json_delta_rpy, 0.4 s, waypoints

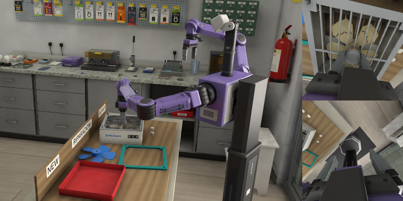R 407 -119 450, 0 0 -100, 0 -100 0, 94. L 506 379 112, 0 0 -100, 65 -76 0, 42. Base. Camera -708 1564 787, 62 -73 -31, -75 -66 5

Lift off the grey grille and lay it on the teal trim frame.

{"right": {"position": {"x": 0.2, "y": 0.2, "z": -0.1}}, "left": {"position": {"x": 0.5, "y": -0.3, "z": 32.9}, "grip": 0.34}}
